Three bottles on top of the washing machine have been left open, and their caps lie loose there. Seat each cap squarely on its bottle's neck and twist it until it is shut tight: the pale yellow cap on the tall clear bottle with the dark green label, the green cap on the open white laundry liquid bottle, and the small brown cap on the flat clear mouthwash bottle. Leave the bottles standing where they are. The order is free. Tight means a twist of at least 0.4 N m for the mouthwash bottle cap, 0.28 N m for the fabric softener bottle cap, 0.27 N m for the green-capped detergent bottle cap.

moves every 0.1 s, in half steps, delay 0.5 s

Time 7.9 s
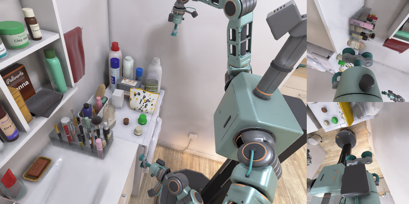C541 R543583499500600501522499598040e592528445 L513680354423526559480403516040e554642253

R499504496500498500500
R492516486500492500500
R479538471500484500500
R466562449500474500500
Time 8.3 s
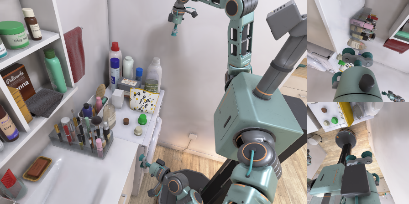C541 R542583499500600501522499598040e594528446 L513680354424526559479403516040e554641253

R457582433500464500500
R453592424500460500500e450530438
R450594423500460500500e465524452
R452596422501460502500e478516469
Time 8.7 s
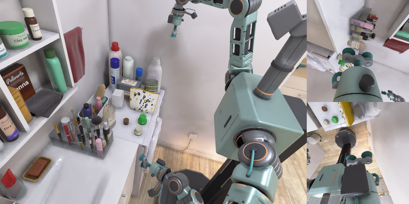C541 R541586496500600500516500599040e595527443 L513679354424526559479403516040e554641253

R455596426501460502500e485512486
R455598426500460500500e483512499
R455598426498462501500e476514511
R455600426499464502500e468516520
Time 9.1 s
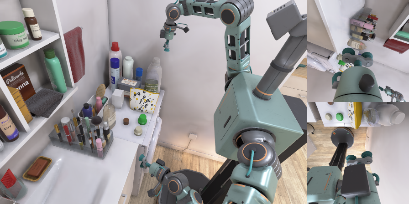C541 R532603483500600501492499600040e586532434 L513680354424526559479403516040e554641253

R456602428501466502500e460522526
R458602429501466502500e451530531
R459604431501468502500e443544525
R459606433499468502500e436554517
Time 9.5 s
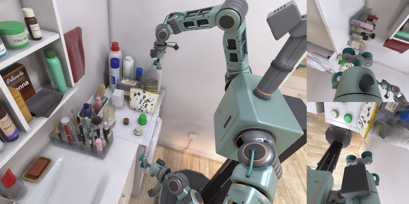C541 R522623467501600501464500593040e582535430 L513679354424526559479403516040e554642253

R460610435499470502500e432566510
R464614442501472502500e431574508
R470620448501474502500e433582512
R475622459501478502500e436590509
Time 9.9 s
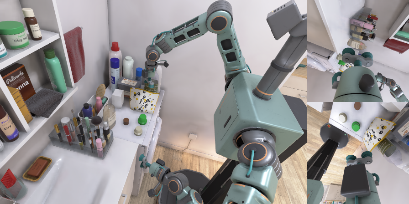C541 R513645452501600500442500581040e573540435 L513679354424526559479403516040e554641253

R480620468499482502500e441594505
R484608475499484502500e452588508
R489588483501488502500e466572504
R493560492501494502500
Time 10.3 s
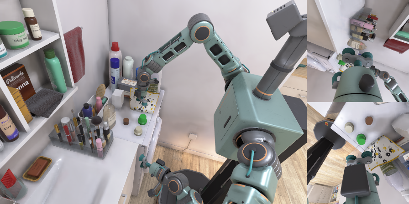C541 R506669439501600500426500567040e559553438 L513680354424526559479404516040e554641253

R496536495501496502500
R499518498
R499506498
hold
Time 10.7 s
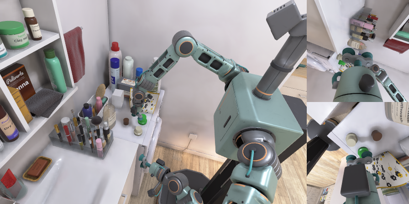C541 R502693432501600500417501556040e547572439 L513680354424526559479404516040e554641253

R500500500
hold
hold
R500512500498500501460
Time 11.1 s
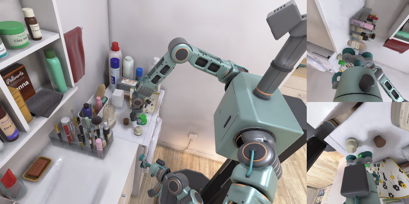C541 R501700431500600500416500554040e543580439 L513680354424526559479403516040e554641253

R499526498
R499536498
R499538498
R500532500
R500522500
R500514500500500500500
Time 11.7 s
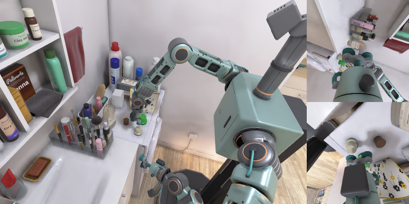C541 R501702431500600500416500554040e543583439 L513680354424526559479403516040e554641253

R500512500
R500508500
R500506500e498506509
R500506500e499504511
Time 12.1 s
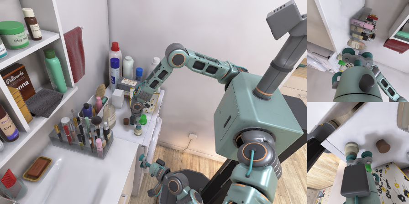C541 R501709431500600500416500554000e541588439 L513680354424526559479403516040e554641253

Re498504509
hold
hold
hold
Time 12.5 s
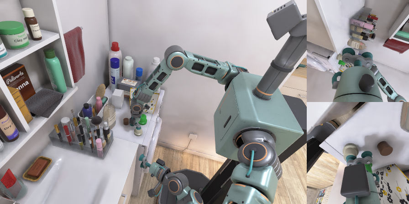C541 R501711431501600499416502554000e541590439 L513680354424526559479403516040e554641253

hold
R500484500504498505500
R500458500504496505500
R498420499504494507500
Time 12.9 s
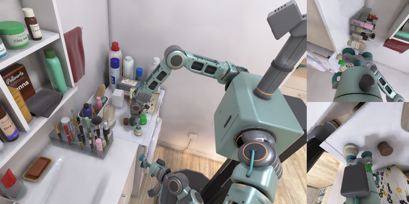C541 R501711431502600498416503554000e540591442 L513680354424526559479403516040e554641253

R499392498504492507500
R501376502504488507500
R502372508504486505500
R504372520504480505500
R508374533504474505500
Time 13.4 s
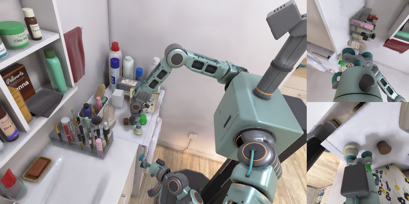C541 R501707431502600498415503552000e541587442 L513680354424526559479404516040e554641253

R513382550504466505500
R517386566504460505500e566422520
R523396577502454506500
R526406588501452504500
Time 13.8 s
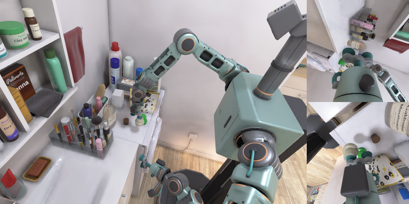C541 R501679431500600499410500544000e552562441 L513680354424526559479403516040e554641253

R529420598501450504500
R533432605500448506500
R536450615500448506500
R539468618499452504500
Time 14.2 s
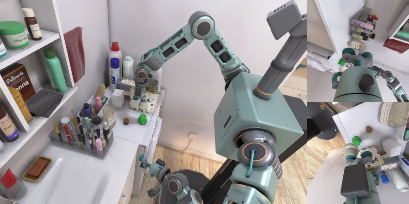C541 R504655443499600500402499520000e565546445 L513680354424526559479403516040e554641253

R541486624499454504500
R540500622498456507500
R537508610498460507500
R531508591497468505500
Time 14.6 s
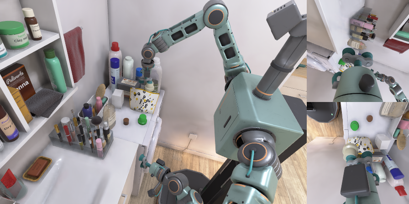C541 R510640460500600500401500488000e574539449 L513680354424526559479403516040e554641253

R521504565497478505500
R514502542497484505500
R508502521
R505500509498496507500
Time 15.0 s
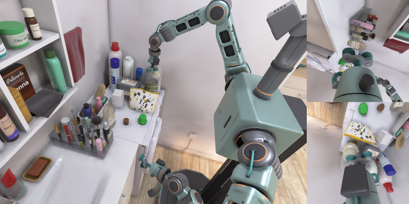C541 R519636486500600500411500455000e577538456 L513680354424526559479403516040e554641253

R501500502496500507500
R500500500494500508500
hold
hold
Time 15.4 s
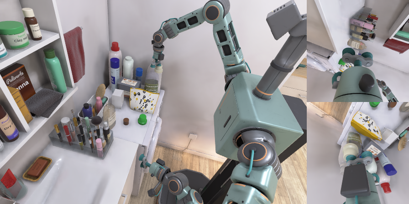C541 R524637500500600500420500440000e577539462 L513679354424526559479403516040e554641253

R489500512
R478502525
R468508539495500504500
R462516547497500503500
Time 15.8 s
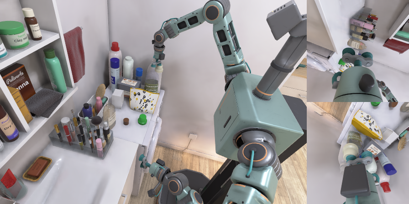C541 R524637501498600500421499439000e578539463 L513680354424526559479403516040e554641253

R469528536
R483536520
R495528506497502505500
R500518500
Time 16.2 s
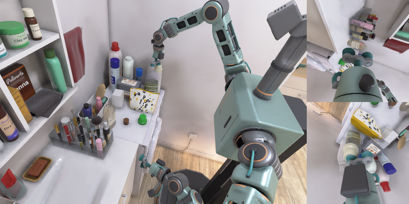C541 R522637504498600499421498438000e576540465 L513679354424526559479403516040e554641253

R502510499
R500512500
R501512502
R500512500
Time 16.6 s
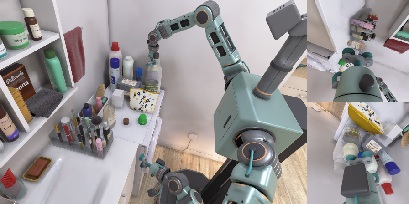C541 R516644511499600499421499438000e570548471 L513680354424526559479404516040e554641253

R500510500e501504510
R500510500e501504510
Re504502513
R501512502e505502515
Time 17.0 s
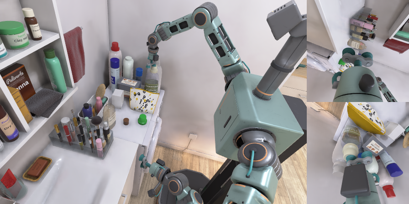C541 R516646511499600500421499439000e569549471 L513679354424526559479403516040e554641253

Re506502515
R501512502e506502515
Re507502517
Re505500517
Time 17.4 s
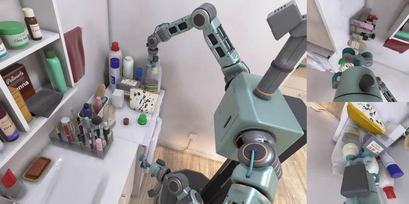C541 R516647511500600500421500439000e568550470 L513679354424526559479403516040e554641253

Re505500515
Re506500515
R501514502493500506500e507504517
R501530502492500507500e502510522
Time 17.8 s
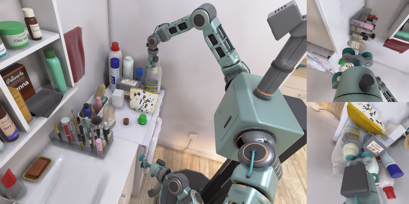C541 R516647511500600500421500439000e568550470 L513680354424526559479403516040e554642253

R501546504492502509500e496516528
R500548506492512507500e496516530
R499540511491526505500e503514530
R496534516491548505500e509512537
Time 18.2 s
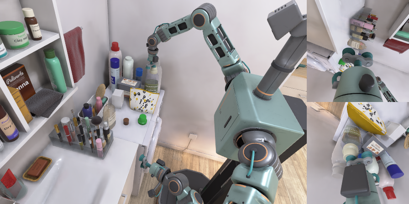C541 R516647511500600500421500439000e568550470 L513680354424526559479403516040e554641253

R497532520493568504500e512512542
R498532521493576504500e514512546
R500532521493578504500e514512546
R504532522493578504500e515510544
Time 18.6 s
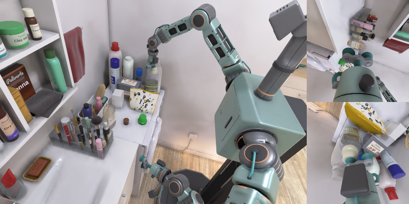C541 R516650511498600500418498443000e567551472 L514679353423526559479403515040e554641253

R506532521495580504500e516510541
R508532521497580503500e516510539 L497500505
R510532520497578505500e517510537
R511532517497580505500e517510535
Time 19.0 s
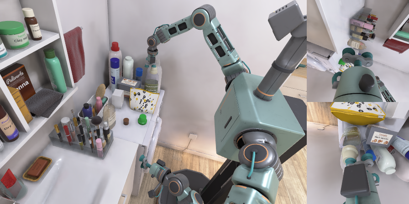C541 R515650514498600500401498486000e569552477 L514679353423526559479403516040e554642253

R515532514499578502500e516508533
R517532514501578502500e515508531
R516532512501580502500e515508531
R517532509501578502500e514508527
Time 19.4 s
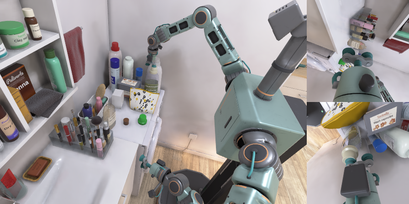C541 R516650518497600499412498547000e573552484 L514679354424526559479403516040e554641253

R519530507502578499500e514508525
R518530503502578499500e514510525
R519530501502578499500e511510524
R518530499501578498500e509512522
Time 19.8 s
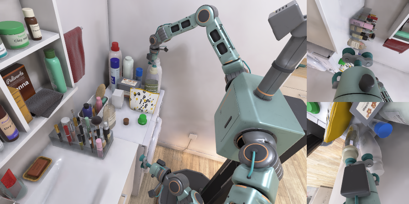C541 R519650520497600499451499587000e577553489 L514679354424526559479403516040e554641253

R517530495503580495500e506514521
R515530494503578495500e503514518
R514530492503578495500e499516517
R511530488502578493500e496516516
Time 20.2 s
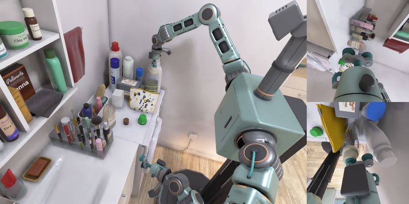C541 R522650521497600499497501600000e581553493 L514679354423526559479403516040e554641253

R509530489500578494500e494520516
R509530487500578492500e491520513
R506530484500578492500e487522512
R502530485499578490500e483524513
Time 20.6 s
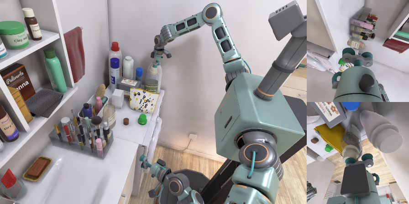C541 R526651520497600499550502586000e586553497 L514679354423526559479403516040e554641253

R500530485497578490500e481526512
R497530484495578491500e478528511
R495530485495576491500e476528511
R493530490495562491500e475526507
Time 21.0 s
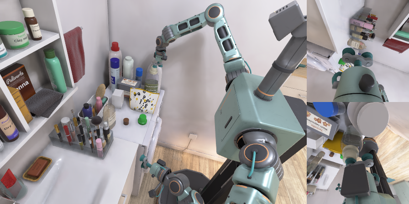C541 R529651516497600500592503540000e591554502 L514679354423526559479403516040e554641253

R494530493495546491500e474524505
R495530497496526493500e474522504
Re475518501
Re477518499
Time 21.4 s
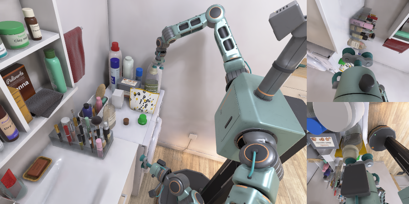C541 R529651513497600500600503493000e592556504 L514679354423526559479403516040e554641253

Re477518499
Re477518499
Re475518499
R497530505494502493500
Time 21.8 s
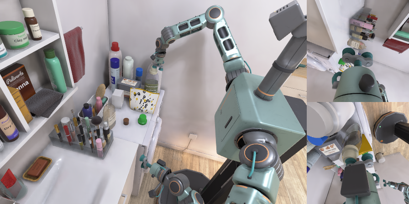C541 R528651511498600500594502465000e592557506 L514679353423526559479403516040e554641253

R497532503494514493500
R496534499493526492500
R496534499493534492500
R496536501493536492500
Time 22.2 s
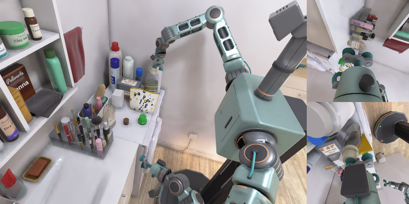C541 R528651511497600500594503465000e592558506 L514679353423526559479403516040e554642253

R496536501493536492500
R496538501493534492500
R497538503491524492500
hold
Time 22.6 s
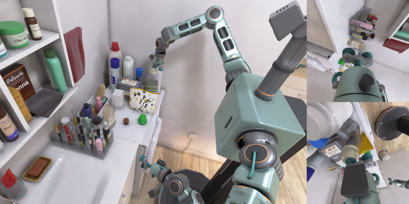C541 R528651510497600500589502454000e592558506 L514679353423526559479403515040e554641253

hold
R500538508492506494500
R500538506492514494500
R497536505491522492500
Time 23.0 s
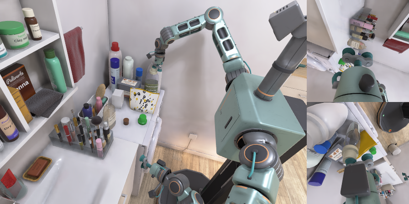C541 R527651509498600500576502435000e591559507 L514679353423526559479403515040e554641253

R498538507491518492500
hold
R500538506
hold
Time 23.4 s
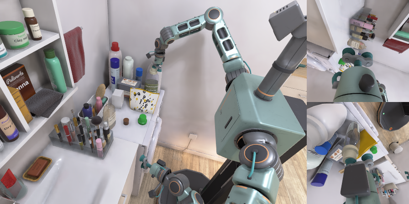C541 R527651509497600500574502433000e591560507 L514679353423526559479403515040e554641253

R500538508492504494500
R498538507492512494500
R497538505492520494500
R497538505491518492500
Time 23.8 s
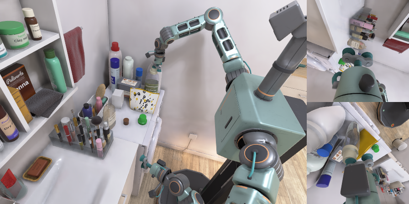C541 R527651509498600500568501427000e591560507 L514679353423526559479403515040e554641253

hold
hold
R500518508500502492530
R500502508502502493500
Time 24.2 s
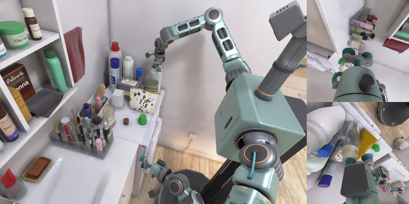C541 R526651508498600500565501424000e591560508 L514679353423526559479403515040e554641253

R500494506
R501490504497500497500
R502486501
R500482500
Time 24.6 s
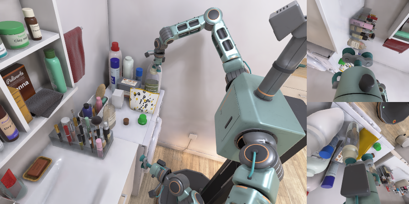C541 R526651508498600500562501421000e590561508 L514679353423526559479403515040e554641253

R498476501
R499472496
R498466478500490500500
R496462451500478500500
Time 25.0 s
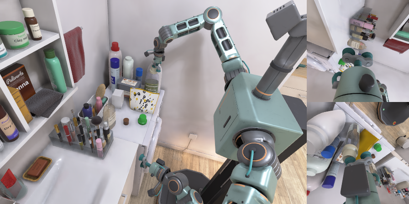C541 R526649509500600501562501421040e590559506 L513679354424526559479403516040e554642253

R490470411502462499500
R484488382501450498500
R480520370501446498500
R480550375499448498500
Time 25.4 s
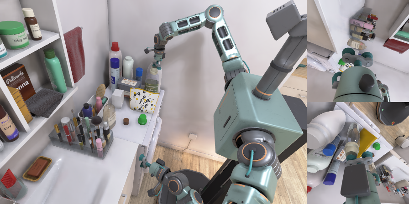C541 R526644509501600501562500422040e591556504 L513679354424526559479404516040e554641253

R484578388498454501500
R486594404498460501500
R488608416498466501500
R487618427498470501500
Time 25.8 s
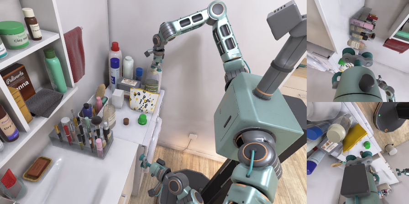C541 R524639489501600503582501443040e589550497 L513679354423526559479403516040e554641253

R489628441500474500500
R491630455500478500500
R495622470498484501500
R499604482499490502500
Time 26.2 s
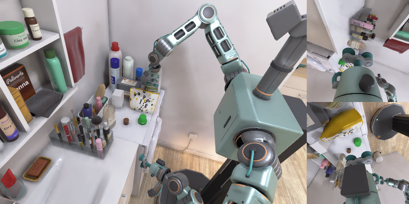C541 R520659465501600503597500475040e571556486 L513679354424526559479403516040e554641253

R499576490499494502500
R499550496501496502500
R499526498
R501512498500498500500
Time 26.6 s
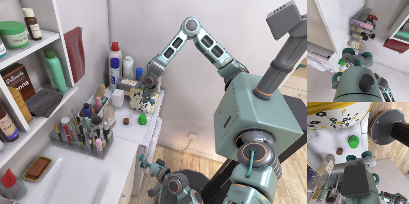C541 R518684454502600503600498491040e556572479 L513679354424526559479404516040e554641253

R500504500
hold
hold
hold
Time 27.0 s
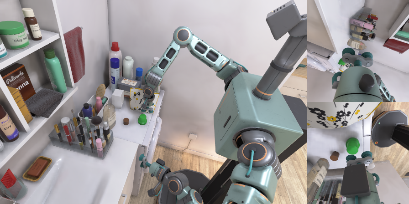C541 R517696453501600504600499495040e551579478 L513679354424526559479403516040e554641253

R499512498496500501460
R499528496492500502500
R501540498
R501542498496500501500e493536511
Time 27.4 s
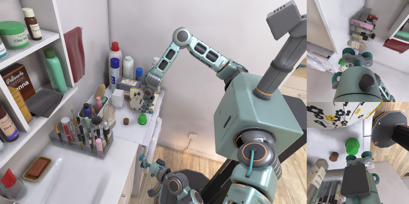C541 R517697452501600503600499495040e550581477 L513679354424526559479403516040e554641253

R499534498
R500524500
R502516499
R502512499
R500508500
